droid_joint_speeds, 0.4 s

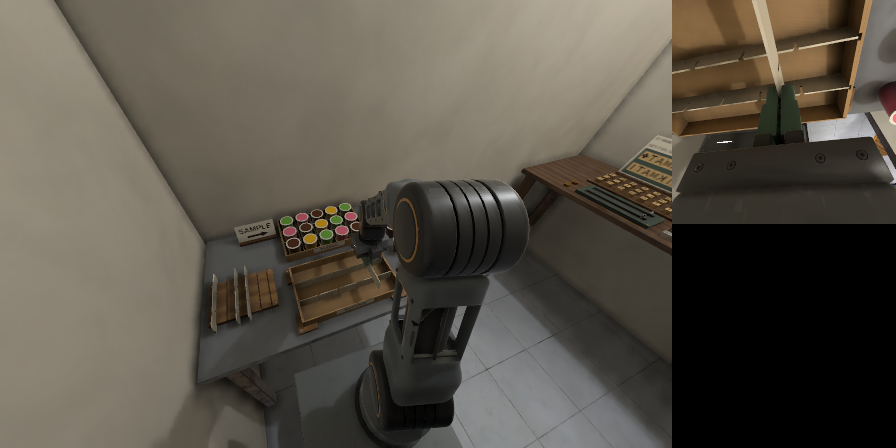R joints 14 8 127 1 45 -16, 394 -82 99, 1 1 -100, 3 -100 -1, 1. Torso joints 430. Camera 18 141 662, 68 -22 -70, -31 -95 0

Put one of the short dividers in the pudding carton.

[0.08, 0.08, 0.02, 0.00, -0.10, -0.08, 1.00, 0.000]
